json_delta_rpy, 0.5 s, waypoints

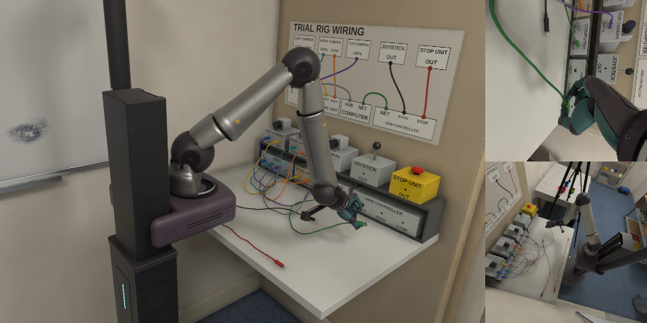R 525 -241 70, 49 -49 -72, 70 71 0, 6, tips 17 31 108, 18 58 109, 6 45 63, -10 43 55, -22 42 51. Base. Camera -447 -806 683, 60 71 -36, 77 -64 4

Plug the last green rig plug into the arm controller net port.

{"arm": {"position": {"x": 44.5, "y": 54.0, "z": 10.0}, "rotation": {"roll": -0.1, "pitch": 0.1, "yaw": 23.9}, "grip": 0.00, "thumb": {"thumb_x": 2.1, "thumb_y": 23.0, "thumb_z": -15.2}, "index": {"index_x": 6.1, "index_y": -25.9, "index_z": -20.2}, "middle": {"middle_x": 0.0, "middle_y": 0.0, "middle_z": 0.1}, "ring": {"ring_x": -0.5, "ring_y": -0.6, "ring_z": 0.4}, "little": {"little_x": 0.0, "little_y": -0.1, "little_z": -0.3}}, "base": {"forward": -0.1, "left": 0.0, "turn_left": 0.0}}
